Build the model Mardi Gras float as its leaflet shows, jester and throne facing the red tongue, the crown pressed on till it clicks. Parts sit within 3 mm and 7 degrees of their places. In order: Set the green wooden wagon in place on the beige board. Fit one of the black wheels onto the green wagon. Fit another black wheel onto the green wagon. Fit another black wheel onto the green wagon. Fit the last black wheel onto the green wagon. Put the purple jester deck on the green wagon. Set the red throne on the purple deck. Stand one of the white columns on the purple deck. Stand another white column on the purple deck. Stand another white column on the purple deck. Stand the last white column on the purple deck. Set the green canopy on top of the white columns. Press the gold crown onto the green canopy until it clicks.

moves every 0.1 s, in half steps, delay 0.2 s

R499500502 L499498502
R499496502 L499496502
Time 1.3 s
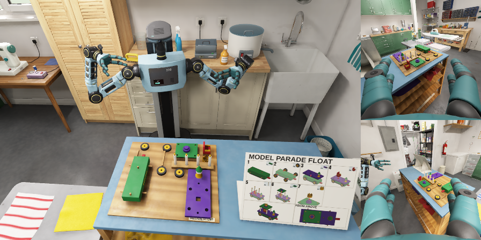C541 R401645534579515440439503421112t519434631i519566631m481566631r481434631e343711562 L557671527432517429429507570111t519566631i519434631m481434631r481566631e572727600

R498490504e500490500 L499490502e500490500
R500478504e500478500 L500478504e500480500
R500466504e503468499 L500466504e497466501
R501454503e503456499 L500454504e497456501
R499444502e500446500 L499444502e500446500
R499436502e495436502 L499436502e505438498
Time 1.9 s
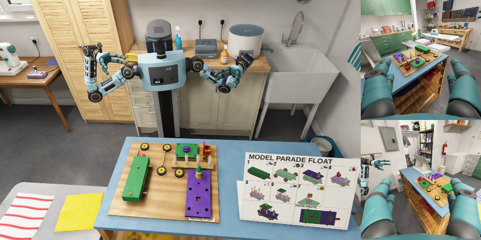C541 R401642534579516440439503421112t519434631i519566631m481566631r481434631e343708562 L557668528432517429429507570111t519566631i519434631m481434631r481566631e572724600

R499436502e495436502 L499436502e505440498
R498438504e495438502 L499436502e505440498
R500442504e497444501 L499442502e503444499
R500448504e500448500 L499446502e500448500
R501448503e500450500 L501448503e498450499
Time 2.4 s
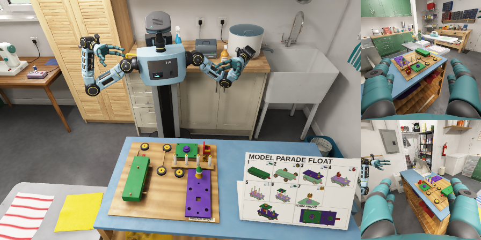C541 R401629534579516440439503421112t519434631i519566631m481566631r481434631e343695563 L557655528432517429429507570111t519566631i519434631m481434631r481566631e573711600

R499446502e500448500 L501446503e500448500
R499448502e500450500 L501448503e500450500
R498450504e501452498 L498450504e499452502
R498450504e500450500 L498450504e500452500
R500450504e500450500 L498450504e500450500
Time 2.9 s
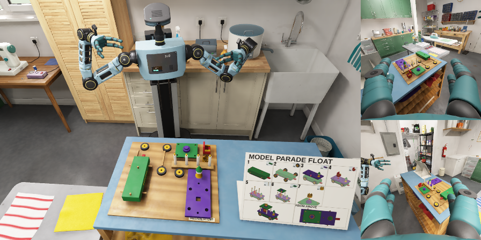C541 R401616534579516440439503421112t519434631i519566631m481566631r481434631e342681563 L557642527432517429429507570111t519566631i519434631m481434631r481566631e573697600

R501452503e502452501 L499450502e498452499
R501450503e503452499 L501450503e497450501
R499446502e501448498 L501446503e500446500
R498446504e500448500 L500446504e500448500
R498446504e500448500 L498446504e500448500
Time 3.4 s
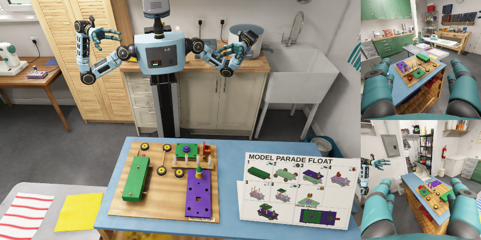C541 R402607534579516440439503421112t519434631i519566631m481566631r481434631e343673563 L557633527432517429429507570111t519566631i519434631m481434631r481566631e573689600

R498448504e500450500 L498448504e500448500
R500448504e500448500 L499448502e500448500
R501448503e500450500 L499448502e500450500
R501450503e502452501 L499450502e498450499
R499458502e505460498 L500456504e495454502
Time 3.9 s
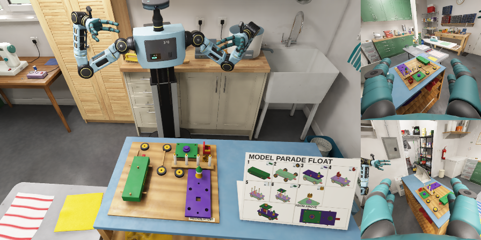C541 R401594534579516440439503421112t519434631i519566631m481566631r481434631e342659563 L557620527432517429429507570111t519566631i519434631m481434631r481566631e573675600

R498468504e508470497 L500466504e494464504
R498478504e505482498 L500478504e496478503
hold
hold
L499498502
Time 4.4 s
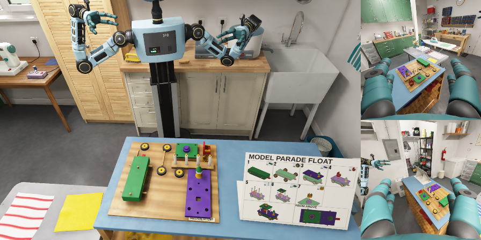C541 R401587534579515440439503421112t519434631i519566631m481566631r481434631e344653562 L557613528432517429429507570111t519566631i519434631m481434631r481566631e572668600

hold
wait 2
B502499502
B509497511
R499500502 B520494524
B531490537
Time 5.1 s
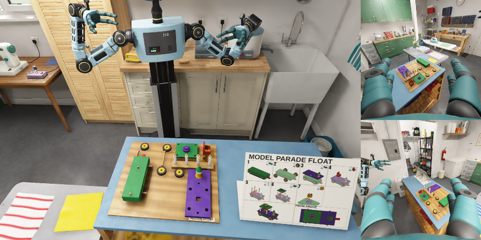C541 R402586534579515441440503420112t519434631i519566631m481566631r481434631e344653560 L557612528432516428428507569111t519566631i519434631m481434631r481566631e572668600

B541487548
B549486557
B555485564
B558484568
B559483569
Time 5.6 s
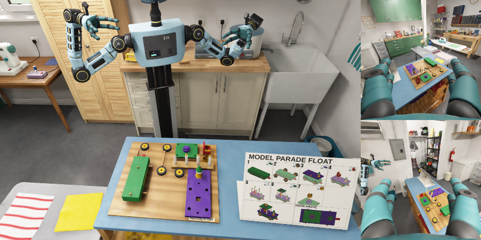C541 R413587505588515454453503412112t519434631i519566631m481566631r481434631e353653517 L567612524445517418418507557111t519566631i519434631m481434631r481566631e571668598

B557484567
B552485562
B546487554
B537489544
B527492532
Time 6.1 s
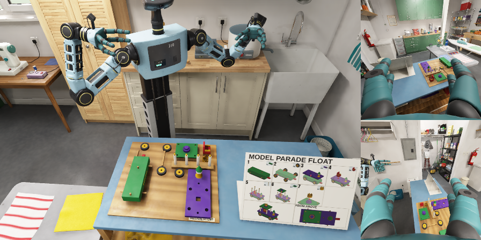C541 R439587466596516477476503403112t519434631i519566631m481566631r481434631e377653466 L584613522466517408407507536111t519566631i519434631m481434631r481566631e569668595

B516495519
hold
hold
hold
hold
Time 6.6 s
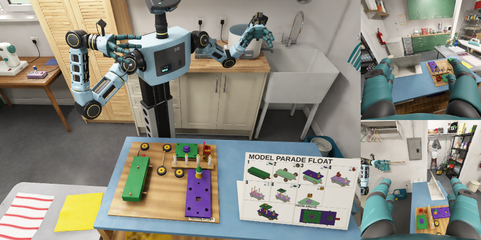C541 R450587455598516485484503401112t519434631i519566631m481566631r481434631e385652453 L590612523474517405404507528111t519566631i519434631m481434631r481566631e569668594

hold
hold
R500498500503500499500
R501496507509498496500
R506490510519494489500
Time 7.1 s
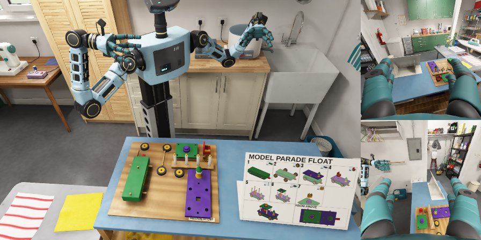C541 R450587455598516485484503401112t519434631i519566631m481566631r481434631e385653453 L590613523473517405404507528111t519566631i519434631m481434631r481566631e569668594

R513486509534490481500
R521480506548486475500
R526474506566482468500
R527466509579476464500
R527460509595468459500
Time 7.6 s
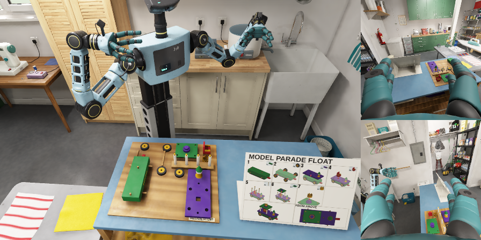C541 R453584457599507493492527404112t519434631i519566631m481566631r481434631e387655453 L590612523474517405404507528111t519566631i519434631m481434631r481566631e569668594

R521452506609460457500
R516446499624452455500e531546509
R509442487635442455500e537548512
R500440473647430454500e539554516
R490444454655418451500e538556522
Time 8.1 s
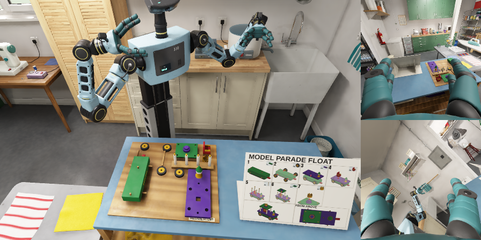C541 R458573458596475514529584453112t519434631i519566631m481566631r481434631e392663455 L590612523474517405404507528111t519566631i519434631m481434631r481566631e569668594

R479450435660404449500e540556527
R472464414662392446500e542558533
R467482393663382440500e542556537
R465506375661374431500e543556540
R468534360654370422500e543554544
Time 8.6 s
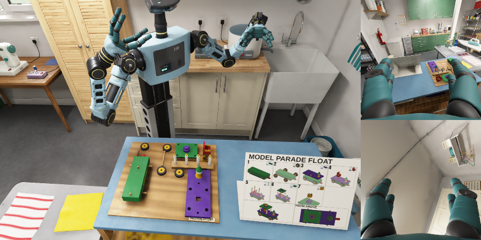C541 R455562445567426510542549577112t519434631i519566631m481566631r481434631e400674461 L590612523474517405404507528111t519566631i519434631m481434631r481566631e569668594

R474566352648368412500e543550547
R484598351641372399500e543546551
R495630356635378389500e543542553
R505656372626390380500e543538553
R517676392620404375500e538534553
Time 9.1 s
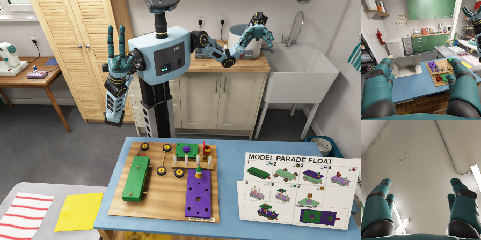C541 R450573413528414457447449568112t519434631i519566631m481566631r481434631e409685471 L590612523474517405404507528111t519566631i519434631m481434631r481566631e569668594

R528698411617422371500e535530554
R532726429621442373500e524524555
R525758450624468393500e502518553
R502778474625492431500e473508549
R471780499620508476500e445498542
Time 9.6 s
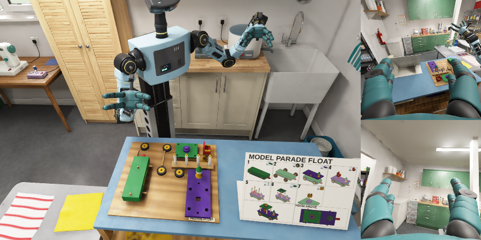C541 R454615390510463408401508486112t519434631i519566631m481566631r481434631e415691484 L590612523474517405404507528111t519566631i519434631m481434631r481566631e569668594

R443760523611510512500e427488533
R429726542600506533500e424480522
R424684556586502537500e430478514
R430642558572500535500e444478509
R441604553557498529500e457480505
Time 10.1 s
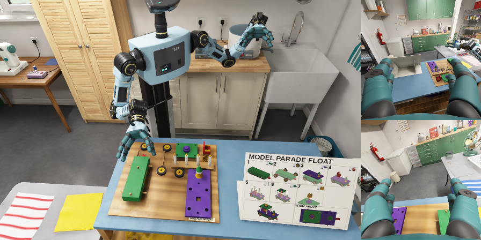C541 R447673392504542409402521506112t519434631i519566631m481566631r481434631e400689492 L590612523473517405404507528111t519566631i519434631m481434631r481566631e569668594

R459568542541498521500e470484501
R474538525525498513500
R487516512512500506500
hold
hold
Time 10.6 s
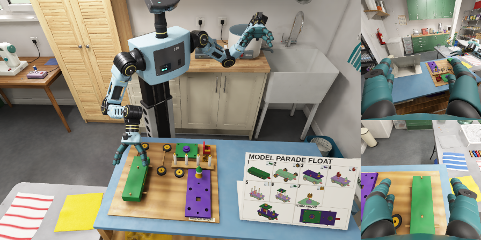C541 R437693402495569428400502508112t519434631i519566631m481566631r481434631e394686494 L590612523473517405404507528111t519566631i519434631m481434631r481566631e569668594

hold
R497498501
hold
R495498502
hold
hold
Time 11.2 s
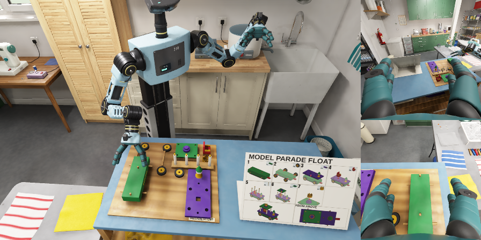C541 R436693402494571430400500509112t519434631i519566631m481566631r481434631e394686493 L590612523473517405404507528111t519566631i519434631m481434631r481566631e569668594

hold
Rt500502500i500498500m500498500r500502500
Rt500505500i500495500m500495500r500505500
hold
Rt500505500i500495500m500495500r500505500
Rt500505500i500496500m500495500r500504500
Rt500502501i500497501m500497501r500503501
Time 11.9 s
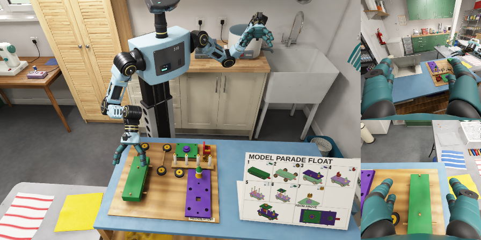C541 R436693402494571430400500509107t519439631i519562631m481562631r481439631e394686494 L590612523473517405404507528111t519566631i519434631m481434631r481566631e569668594

Rt500509502i500486503m500486503r500514503
Rt500501500i500499500m500499500r500501500
Rt500507500i500489501m500489501r500511501
Rt500512501i500481501m500481501r500518501
Rt500497499i500504498m500504498r500496498
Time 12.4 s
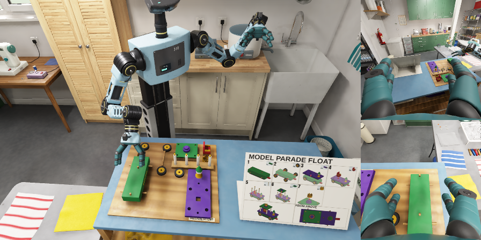C541 R436693402494571430400500509091t519446632i519553633m481553633r481447633e394686494 L590612523473517405404507528111t519566631i519434631m481434631r481566631e569668594

R499522502i500509498m500509498r500491498
R499552502
R498578504e496502534
R496588503e495500536
R496580503e497500528
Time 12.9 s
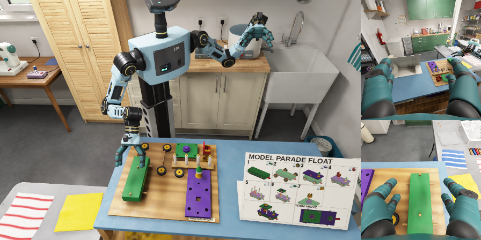C541 R436698402494571430400500509096t519444631i519555632m481555632r481445632e394686497 L590612523473517405404507528111t519566631i519434631m481434631r481566631e569668594

R497564501
R499540502
R499520502
hold
hold
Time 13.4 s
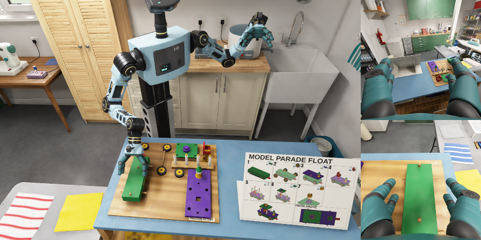C541 R436712402494571430400500509098t519443631i519557631m481557631r481443631e394687501 L590612523473517405404507528111t519566631i519434631m481434631r481566631e569668594

hold
R499516502
R500534500
R500552500
R502558501t500506500i500495500m500495500r500505500e505502507
R501554503t500512500i500489500m500489500r500511500
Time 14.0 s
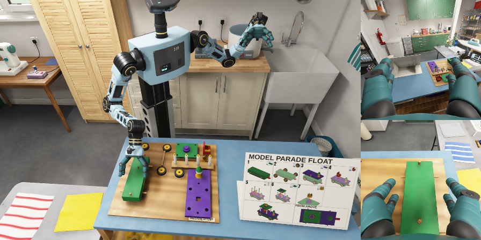C541 R436717402494571430400500509098t519443631i519557631m481557631r481443631e395687502 L590612523473517405404507528111t519566631i519434631m481434631r481566631e569668594

R499544502i500489500m500489500r500511500
R499526502t500510500i500489500m500489500r500511500
R497512501t500502500i500496500m500496500r500504500
Rt500513500i500480500m500480500r500520500
Rt500525498i500463495m500462495r500538495
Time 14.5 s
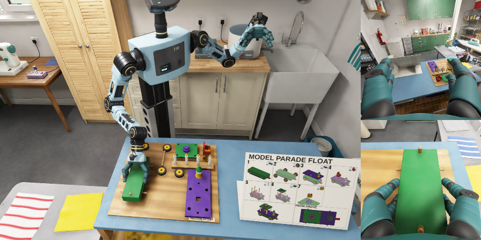C541 R437726402494571429400500509077t519453631i519546631m481546631r481453631e396688503 L590613523474517405404507528111t519566631i519434631m481434631r481566631e569668594

Rt500530496i500456491m500456491r500545491
Rt500529496i500458491m500458491r500543491
Rt500527497i500460492m500460492r500541492
Rt500525497i500463493m500462493r500538493
Rt500523498i500465494m500465494r500536494
R496498500t500522498i500467495m500466495r500534495
R494486499m500467495
R489470495i500468495m500468495r500533495
R479462485r500533496
R468468479t500521499i500468496
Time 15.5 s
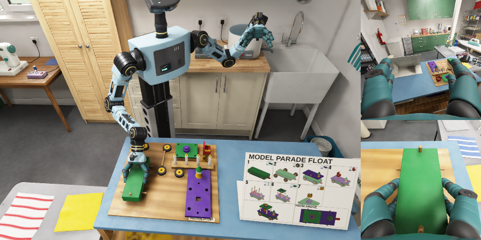C541 R437725402494571430400500509074t519455631i519545632m481545632r481455632e395687503 L590613523473517405404507528111t519566631i519434631m481434631r481566631e569668594

R469488482e483490485
R479506489
R488512496
hold
R499500502t500522498i500467495m500467495r500534495
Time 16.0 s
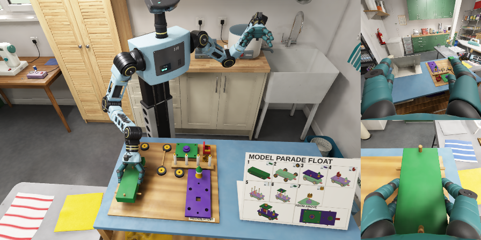C541 R431723398494571430400500509074t519455631i519545632m481545632r481455632e392686501 L590612523473517405404507528111t519566631i519434631m481434631r481566631e569668594

hold
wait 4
R501498503
hold
hold
R499496502
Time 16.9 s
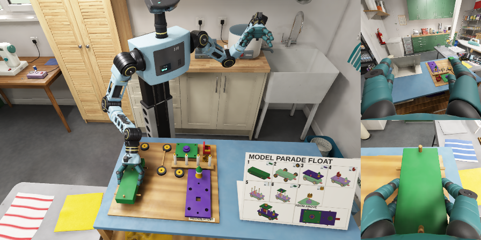C541 R431723398494571429400500509074t519455631i519545632m481545632r481455632e393686501 L590612523473517405404507528111t519566631i519434631m481434631r481566631e569668594

hold
R499496502502500501500
R498502504
R498506504504500502500i500468495m500468495r500533495
R498510504
R498510504
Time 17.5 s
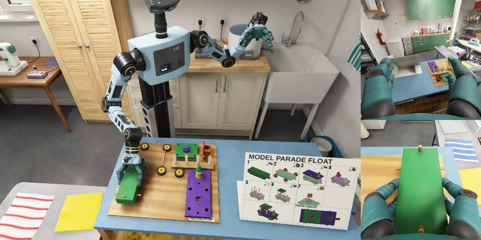C541 R432724398494571430400500509074t519455631i519545632m481545632r481455632e393686501 L590612523473517405404507528111t519566631i519434631m481434631r481566631e569668594

R498508504
hold
hold
hold
R499500502t500513500i500480499m500480499r500520499
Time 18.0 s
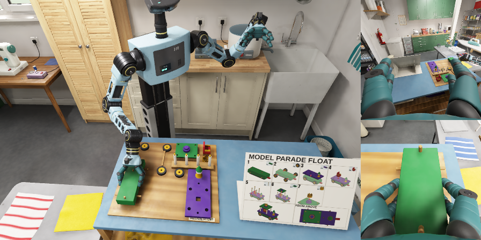C541 R432726398493572430400499509074t519455631i519545632m481545632r481454632e393687501 L590612523473517405404507528111t519566631i519434631m481434631r481566631e569668594

Rt500502500i500497500m500497500r500503500
Rt500498500i500502500m500502500r500498500
Rt500496500i500503500m500503500r500496500
Rt500491500i500507500m500507500r500492500
Rt500488500i500512500m500512500r500488500
Rt500492500i500510500m500509500r500492500
Ri500505499m500505499
hold
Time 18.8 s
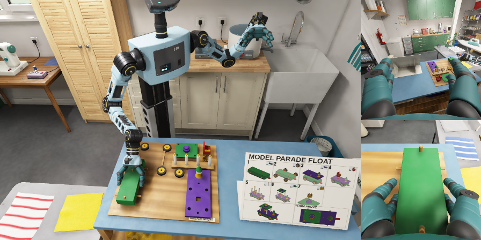C541 R432726398493572431400499509097t519443631i519556632m481556632r481444632e394687501 L590613523473517405404507528111t519566631i519434631m481434631r481566631e569668594

hold
Rr500500499
hold
R499492502
R499472502
R501446503498498499500t500510500i500490500m500490500r500509500e488494494
R508416506494494499500t500512500i500487500m500488500r500513500e480490494
R521398515487486500500t500512500i500488500m500488500r500513500e476486503
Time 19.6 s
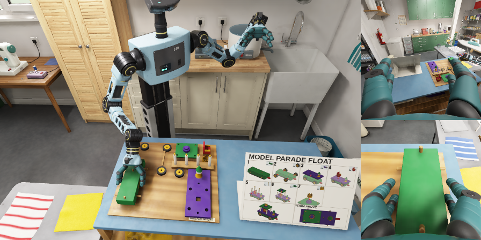C541 R432725398493572431400499509098t519443631i519557631m481557631r481443631e393687501 L590612523473517405404507528111t519566631i519434631m481434631r481566631e569668594

R542392528475476501500t500511500i500488500m500488500r500512500e472484519
R561400543467468499500t500507500i500490500m500490500r500510500e473482536
R582420555461464498500t500502500i500498500m500498500r500502500e479484550
R596446562460462495500t500507500i500490500m500490500r500511500e490488560
R603480566459462493500t500501500i500499500m500499500r500501500e503492569
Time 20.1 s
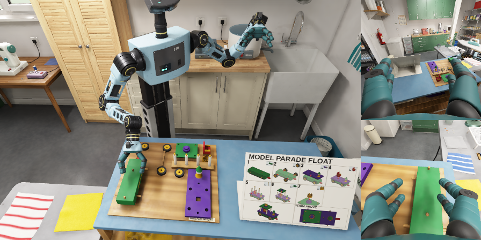C541 R440702403504561421400500494064t519459631i519540631m481540631r481460631e387683505 L590612523473517405404507528111t519566631i519434631m481434631r481566631e569668594

R600512564463462490500t500501500
R585546557463464488500r500497500
R566572547470466489500i500502500m500502500
R545594534478474491500
R526598524486482493500r500499500
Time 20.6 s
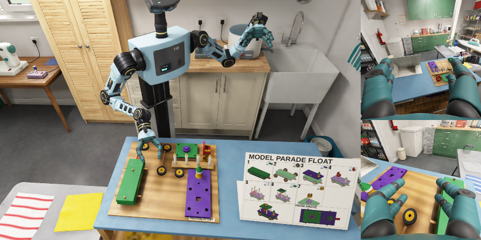C541 R460701416529535411405500469061t519461631i519538631m481538631r481462631e391682521 L590612523473517405404507528111t519566631i519434631m481434631r481566631e569668594

R513588514493490496500
R506566510
R502538505
hold
hold
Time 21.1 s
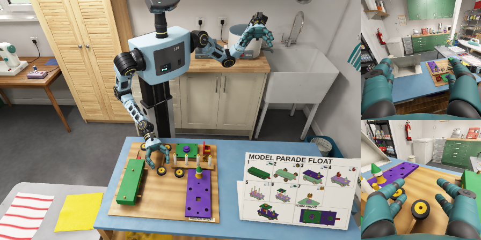C541 R466719420539526412409500460062t519461631i519539631m481539631r481461631e406685532 L590613523474517405404507528111t519566631i519434631m481434631r481566631e569668594

hold
hold
hold
R496520498
R496538495t500506500i500494500m500494500r500506500
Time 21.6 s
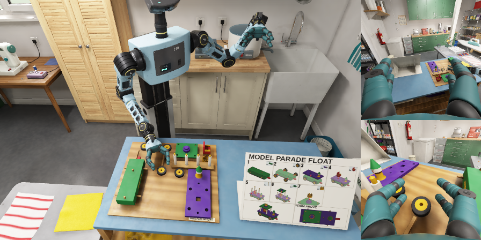C541 R466720420539526412409500459062t519461631i519539631m481539631r481461631e406685532 L590612523473517405404507528111t519566631i519434631m481434631r481566631e569668594

R495548497t500503500i500496500m500496500r500504500
R497546501t500512498i500481497m500481497r500519497
R497530501t500505500i500495500m500495500r500505500
R497516501t500505500i500495500m500495500r500505500
Rt500503500i500495500m500492499r500508499
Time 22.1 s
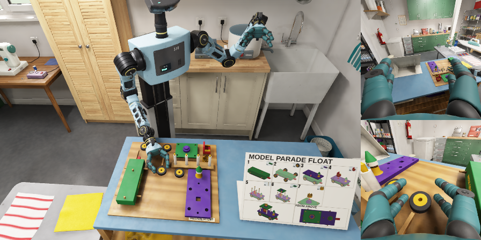C541 R465726419539526412409500459051t519466631i519533631m481533631r481467631e413686533 L590612523474517405404507528111t519566631i519434631m481434631r481566631e569668594

Rt500513497i500479494m500476494r500523494
Rt500521493i500468487m500465487r500535487
Rt500515495i500477491m500470490r500530490
Rt500491503i500515504m500497500r500503500
hold
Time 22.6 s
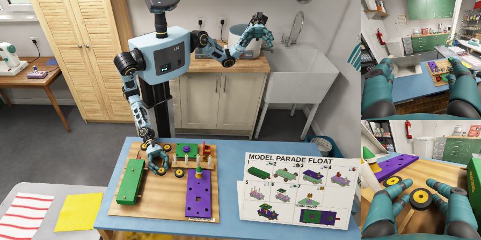C541 R465729420539526412409500459006t519485627i519507624m481530631r481470631e415686533 L590612523473517405404507528111t519566631i519434631m481434631r481566631e569668594

Rr500504500
Rt500495501m500495500
Rm500494500r500506500
Rm500493499
R496500498r500507499
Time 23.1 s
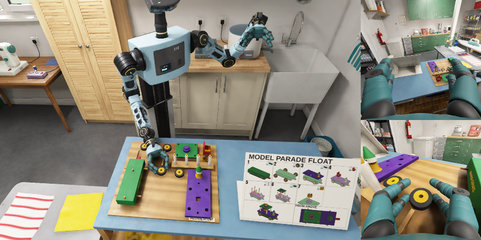C541 R465728420539526412409500459038t519473631i519526631m481531632r481469632e415686533 L590612523473516405404507528111t519566631i519434631m481434631r481566631e569668594

Rm500492499r500508499
Rm500491498
Rr500509498
Rm500490498r500510498
hold
R496490498m500490498r500511498
R496470498m500489498
R494452495502498501500r500512497
R494444490506494501500m500488497
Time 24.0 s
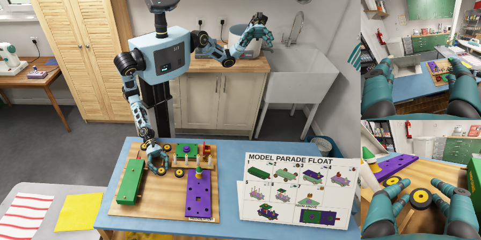C541 R465728419539526412409500459038t519473631i519527631m481530631r481469632e413686533 L590613523473516405404507528111t519566631i519434631m481434631r481566631e569668594

R494448486512490504500r500513497
R494458481518486509500m500487497r500513497
R492468476524482514500r500514497
R492474471528478519500m500486497
R492480467533474524500r500515497
